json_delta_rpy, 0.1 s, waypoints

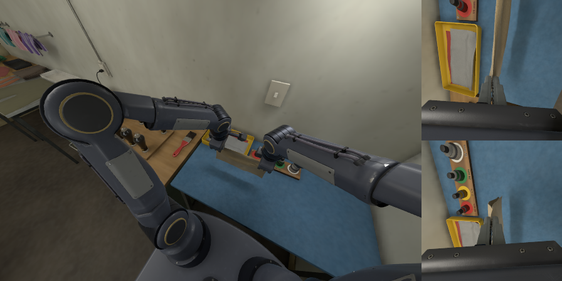R 422 -15 1033, 29 0 -96, -96 0 -29, 2. L 422 180 1034, 29 0 -96, -96 -1 -29, 2. Base. Camera 41 37 1539, 58 31 -76, 47 -88 0

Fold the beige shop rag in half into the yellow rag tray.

{"right": {"position": {"x": 4.0, "y": 11.7, "z": 0.4}, "rotation": {"roll": 0.4, "pitch": 1.3, "yaw": 0.0}, "grip": 0.00}, "left": {"position": {"x": 3.4, "y": 11.7, "z": 0.8}, "rotation": {"roll": 0.5, "pitch": 1.4, "yaw": -0.3}, "grip": 0.00}, "base": {"forward": 0.0, "left": -0.5, "turn_left": 0.0}}
